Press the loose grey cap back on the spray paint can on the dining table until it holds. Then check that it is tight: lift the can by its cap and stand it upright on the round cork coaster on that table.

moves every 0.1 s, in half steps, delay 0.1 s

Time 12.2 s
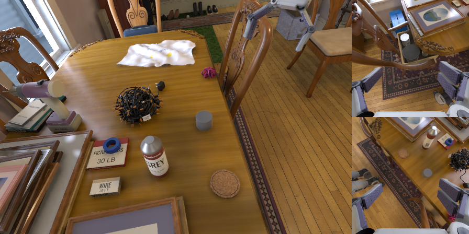C546 R557564370464587466422492563120e588526323 L571573175439579505521510597120e642573137

hold
R496506500500504500500
R488516501500508500500
R475530500497516501500
R462544500497526501500
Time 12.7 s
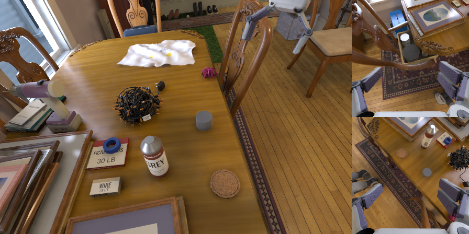C546 R555566370463587468425492566120e587526323 L571573174439579505521510597120e642573137

R452556501496532503500
R448560500496536503500
R446564499496538503500e461536468
R447564501497538501500
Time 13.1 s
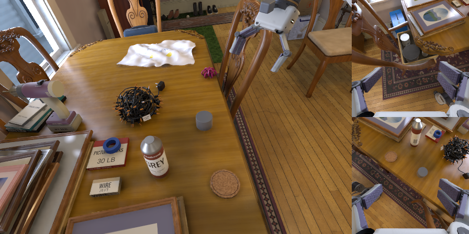C546 R545577370455586474442494581120e582530319 L571573175439579505521510597120e642573137

R447566501497538501500
R447564501496538503500
R447564501498538504500
R449566502498538504500e468546467
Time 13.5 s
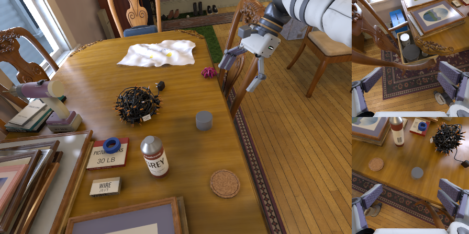C546 R535590370449585485465496594120e575538313 L571573175439579505521510597120e642573137

R450566500496538503500
R450568500496538503500
R452568501496538503500
R453568502498538504500e478550470
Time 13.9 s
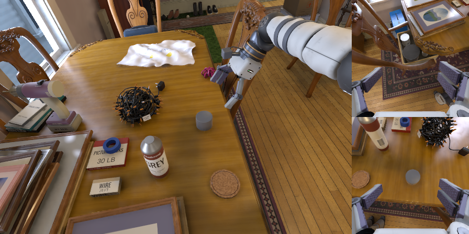C546 R524604370445584497491498600120e569547307 L571573175439579505521510597120e642573137

R459562501498532504500e479550475
R466554500499524502500
R477540501499514502500
R486524501
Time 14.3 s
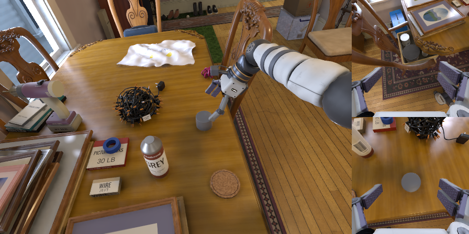C546 R517616370445583506512500599120e565556302 L571573174439579505521510597120e642573137

R495512502
hold
R500500500
R500500500500502500500
hold
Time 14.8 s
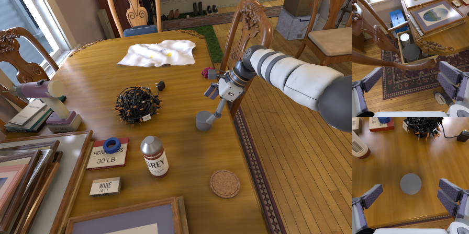C546 R516619371444583507513500599120e564558302 L571573174439579505521510597120e642573137

R500500500500500500500
R498502499500500500488
R496510500
R490522502500500500477
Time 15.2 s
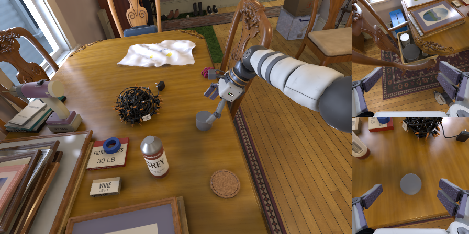C546 R515619371444583508514500599120e564558302 L571573175439579505521510597120e642573137

R484538505
R481548506500500500484
R482548504e486534509
R485542503
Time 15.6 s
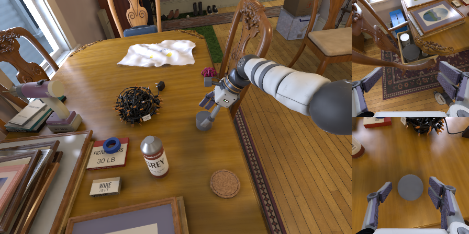C546 R512627371445583507513500599084e562561304 L571573175439579505521510597120e642573137

R490528502
R496518500
hold
R500502500
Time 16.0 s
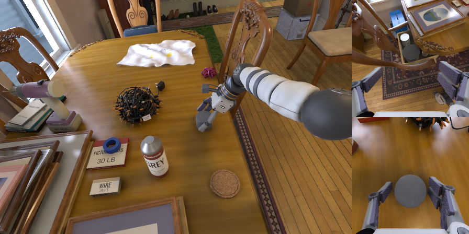C546 R510632372445583507513500599084e561566305 L571573174439579505521510597120e642573137

R500498500500500500476
hold
R500500500
hold
hold
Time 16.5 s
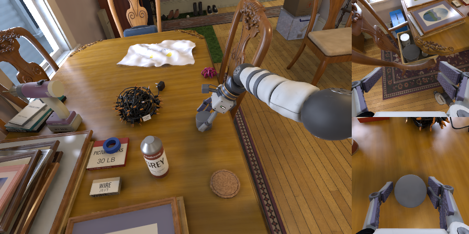C546 R510632372445583507513500599074e561566305 L571573174439579505521510597120e642573137

hold
hold
R500500500500500500497
R500500500500500500496
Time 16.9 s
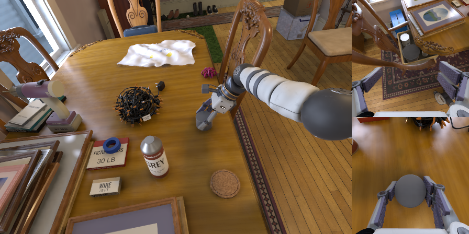C546 R510632372445583507513500599061e561566305 L571573174439579505521510597120e642573137

R500500500500500500490
R500500500500500500504
hold
R499500502500500500505
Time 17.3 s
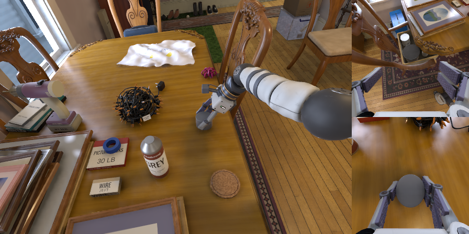C546 R510632372445583507513500599054e561566305 L571573174439579505521510597120e642573137

hold
hold
hold
hold
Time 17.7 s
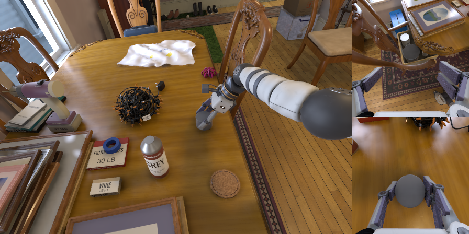C546 R510632372445583507513500599059e561566305 L571573175439579505521510597120e642573137

hold
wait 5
R497490496
R493476492
R488456484500498500500
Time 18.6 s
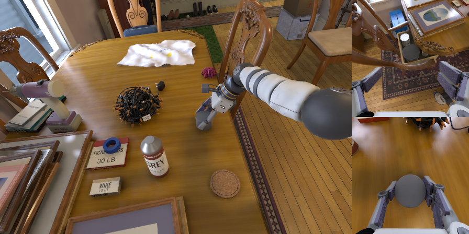C546 R510631371444583507514500599060e561566305 L571573175439579505521510597120e642573137

R482440479500496500500e511476483
R476422473500492500500e514472482
R470410466500490500500e517464484
R466404462500486500500e519460490
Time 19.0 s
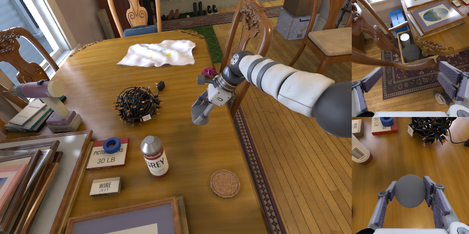C546 R506618367444583506510500600060e563561302 L570573175439579505521510597120e642573137

R463404460500484500500e516466495
R461408459500484500500e512472502
R458410455500484500500
R455416449499484502500
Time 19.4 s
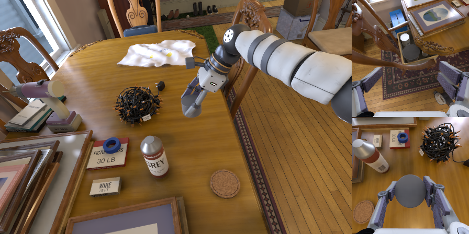C546 R499599358444583500500500600060e566554301 L571573175439579505521510597120e642573137

R449420443499484502500
R444434436499484502500
R437448430499486502500
R431470425499486502500e489514521
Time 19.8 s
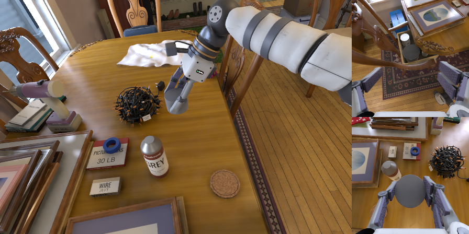C546 R488584346445583494489499599060e568549304 L571573175439579505521510597120e642573137

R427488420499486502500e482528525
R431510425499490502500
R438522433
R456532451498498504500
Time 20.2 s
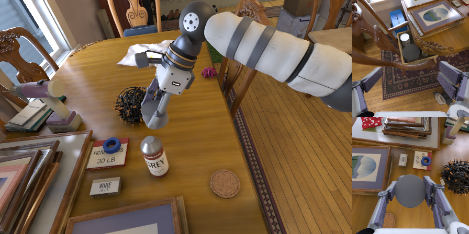C546 R475582331446584491481499598060e565553309 L571573175439579505521510597120e642573137

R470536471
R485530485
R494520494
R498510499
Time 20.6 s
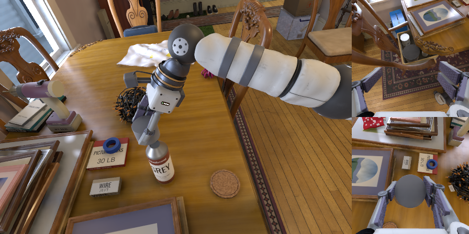C546 R470588325445583490481499598060e563558310 L571573175439579505521510597120e642573137

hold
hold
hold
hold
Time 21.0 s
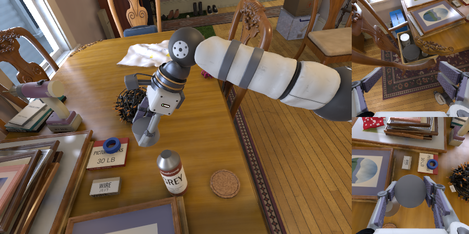C546 R470589325445583490481500598061e563558309 L571573175439579505521510597120e642573137

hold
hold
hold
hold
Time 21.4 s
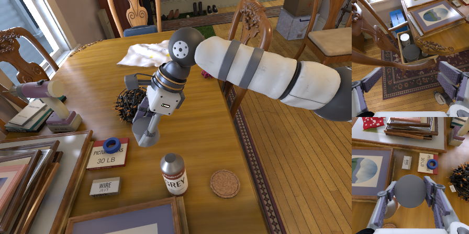C546 R470589325445583490481500598061e563558309 L571573175439579505521510597120e642573137

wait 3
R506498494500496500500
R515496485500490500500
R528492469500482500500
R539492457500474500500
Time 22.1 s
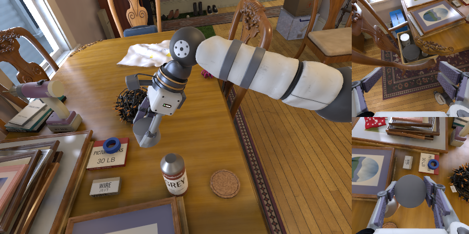C546 R471588324445583488478500598061e563557307 L571573175439579505521510597120e642573137

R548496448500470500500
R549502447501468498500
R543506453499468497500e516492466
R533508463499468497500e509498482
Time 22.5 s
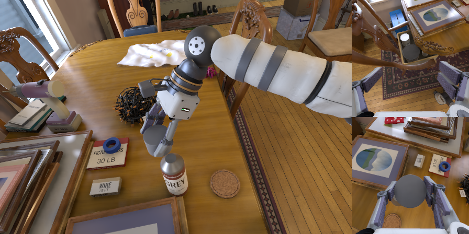C546 R479588315448582478460499592061e568553296 L571573175439579505521510597120e642573137

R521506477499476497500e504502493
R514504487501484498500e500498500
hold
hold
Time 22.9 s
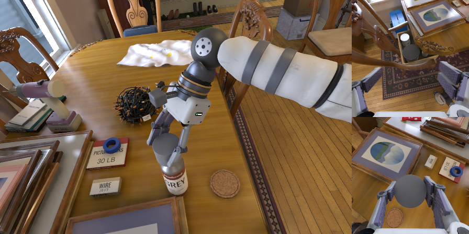C546 R484589309453583469445500583061e569553294 L571573175439579505521510597120e642573137

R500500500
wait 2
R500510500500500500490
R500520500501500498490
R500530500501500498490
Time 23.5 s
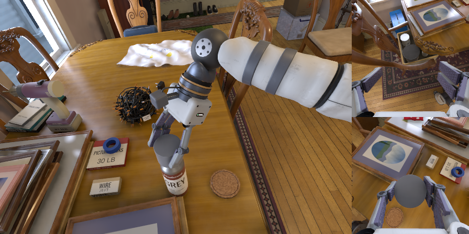C546 R485589309454583469444500583061e569553293 L571573175439579505521510597120e642573137

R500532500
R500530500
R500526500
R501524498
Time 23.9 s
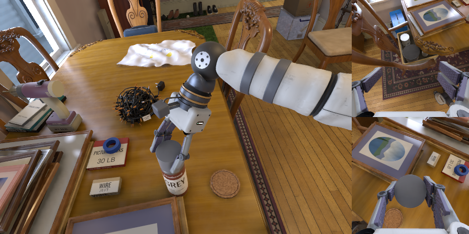C546 R485595309454583469444500583061e569555292 L571573175439579505521510597120e642573137

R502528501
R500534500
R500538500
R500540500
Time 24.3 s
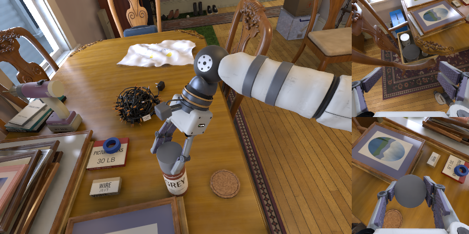C546 R485596309452582469444499583061e569555291 L571573174439579505521510597120e642573137

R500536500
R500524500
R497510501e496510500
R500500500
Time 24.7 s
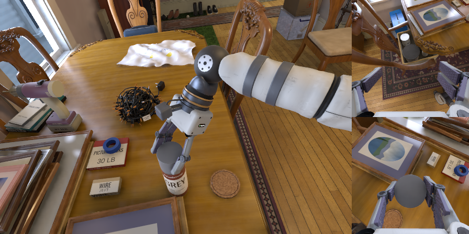C546 R485596309452582469444499583061e569555291 L571574174439579505521510597120e642573137

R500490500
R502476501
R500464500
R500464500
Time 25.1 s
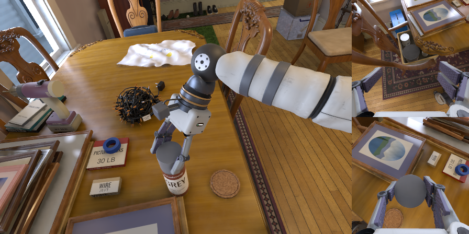C546 R485595309455584469444500583061e569555292 L570573175439579505521510597120e642573137

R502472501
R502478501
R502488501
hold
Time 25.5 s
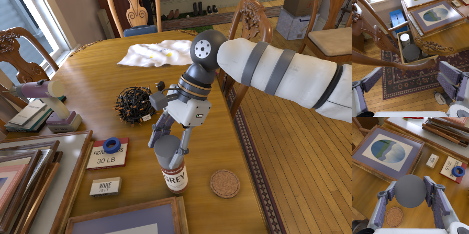C546 R485589309454583469444500583061e569552294 L570573175439579505521510597120e642573137

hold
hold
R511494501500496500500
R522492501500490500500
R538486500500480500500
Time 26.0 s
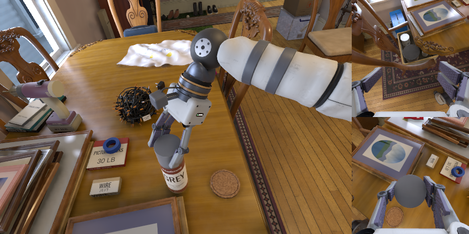C546 R485589309454583469443500582061e569552294 L570573175439579505521510597120e642573137

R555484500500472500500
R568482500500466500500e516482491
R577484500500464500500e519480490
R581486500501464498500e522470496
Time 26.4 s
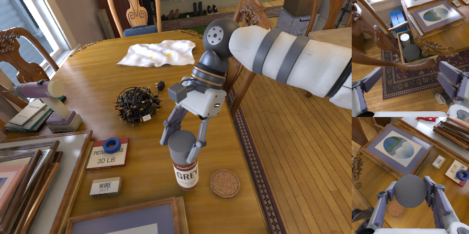C546 R495586309459583461430499571061e572548292 L570573175439579505521510597120e642573137

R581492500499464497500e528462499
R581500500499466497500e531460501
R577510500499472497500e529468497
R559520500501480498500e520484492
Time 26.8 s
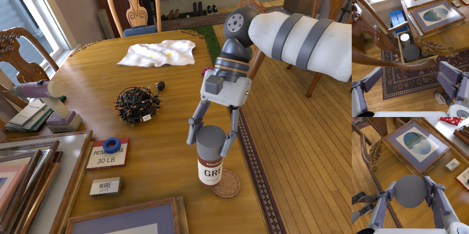C546 R511585309470583453415499553061e578542291 L570573175439579505521510597120e642573137

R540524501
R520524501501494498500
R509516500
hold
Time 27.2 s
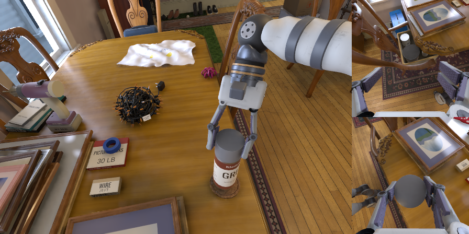C546 R520590310474583450411499545061e581540289 L570573175439579505521510597120e642573137

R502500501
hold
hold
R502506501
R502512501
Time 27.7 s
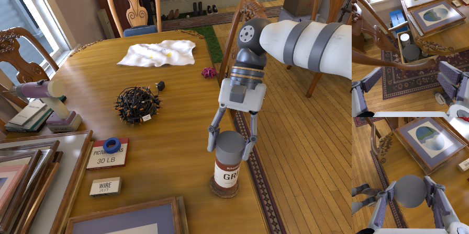C546 R520591310475583450410500544061e580540289 L570573175439579505521510597120e642573137

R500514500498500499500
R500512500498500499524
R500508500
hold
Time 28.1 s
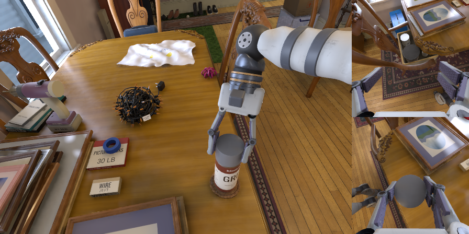C546 R520594310475583449410500544061e580541289 L571573175439579505521510597120e642573137

hold
hold
hold
hold
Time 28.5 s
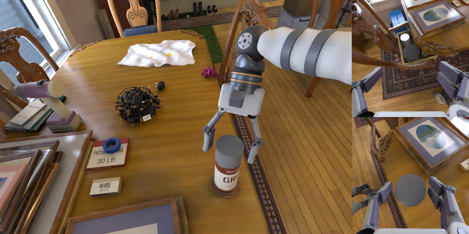C546 R520594310475583450410500544085e580541289 L571573174439579505521510597120e642573137

hold
R503490504502500501535
R505476507503500499500
R509454516506500497500
R512436524510500494500
R515422531515500492500e510480515
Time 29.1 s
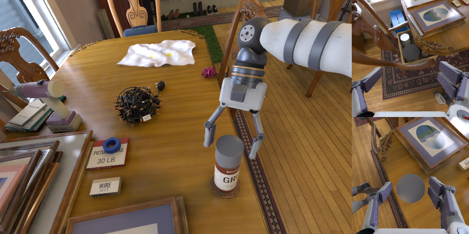C546 R521590311476584451410500544088e581539290 L571573174439579505521510597120e642573137

R516420534519500490500e507482517
R514430528519500490500e505486516
R511446522519500490500
R508466515515500492500
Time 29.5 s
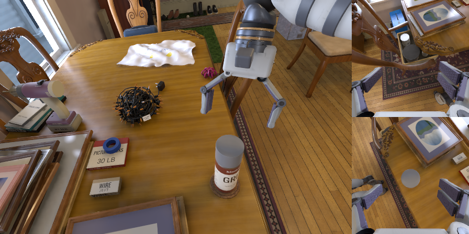C546 R524574317481591462410500545120e583535293 L571573174439579505521510597120e642573137

R504480509509500496500
R501492503504500497500
hold
R500500500
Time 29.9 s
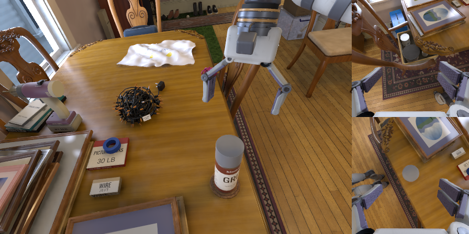C546 R525569319485594469411500545120e583534294 L571573175439579505521510597120e642573137

hold
hold
hold
hold
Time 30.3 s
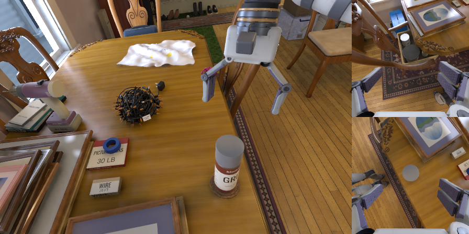C546 R525569320485594469411500545120e583534295 L571573175439579505521510597120e642573137

hold
hold
hold
hold
